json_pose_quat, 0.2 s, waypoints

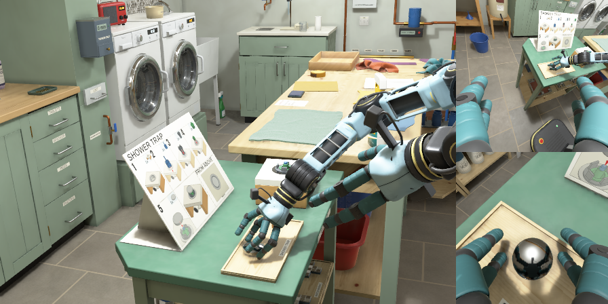R 600 -108 38, 60 28 -75, 42 -91 0, 74, tips 19 -45 131, 19 45 131, -19 45 131, -19 -45 131. L 387 348 403, 61 -58 -54, -56 -80 23, 112, tips 19 66 131, 19 -66 131, -19 -66 131, -19 66 131. Base. Camera 442 1080 726, 16 -93 -34, -99 -15 -4
{"right": {"position": [0.600, -0.108, 0.038], "rotation": [0.076, -0.913, -0.202, -0.347], "gripper": 0.074, "thumb": [0.019, -0.045, 0.131], "index": [0.019, 0.045, 0.131], "middle": [-0.019, 0.045, 0.131], "ring": [-0.019, -0.045, 0.131]}, "left": {"position": [0.387, 0.348, 0.403], "rotation": [0.237, 0.853, -0.213, 0.414], "gripper": 0.112, "thumb": [0.019, 0.066, 0.131], "index": [0.019, -0.066, 0.131], "middle": [-0.019, -0.066, 0.131], "ring": [-0.019, 0.066, 0.131]}, "base": [0.000, 0.000, 0.000]}

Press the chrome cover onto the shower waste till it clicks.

{"right": {"position": [0.600, -0.108, 0.037], "gripper": 0.052, "thumb": [0.019, -0.033, 0.131], "index": [0.019, 0.035, 0.131], "middle": [-0.019, 0.034, 0.131], "ring": [-0.019, -0.034, 0.131]}, "left": {"position": [0.387, 0.349, 0.403], "rotation": [0.237, 0.853, -0.213, 0.415]}}
